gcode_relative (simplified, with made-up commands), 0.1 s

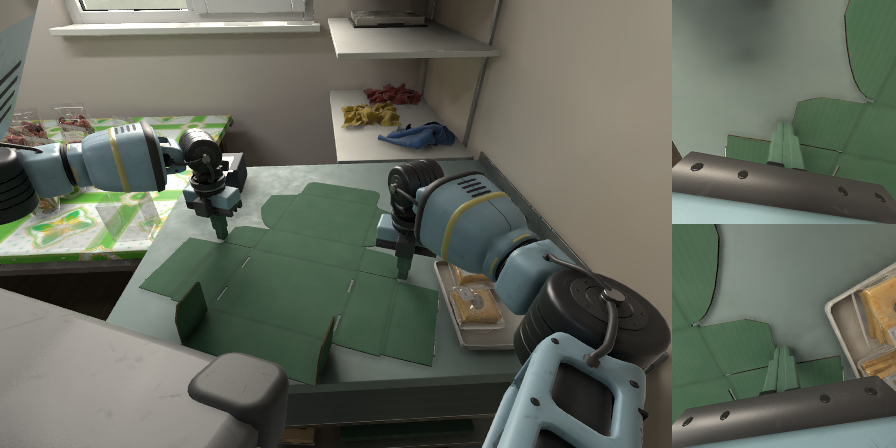R 614 -205 12, 1 -1 -100, -1 -100 1, 0. L 616 217 12, 0 1 -100, -1 -100 -1, 0. Base. Camera 115 -225 503, 76 24 -61, 30 -95 -1

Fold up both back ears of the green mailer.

T2 G91 G1 X0.1 Y-0.2 Z2.6
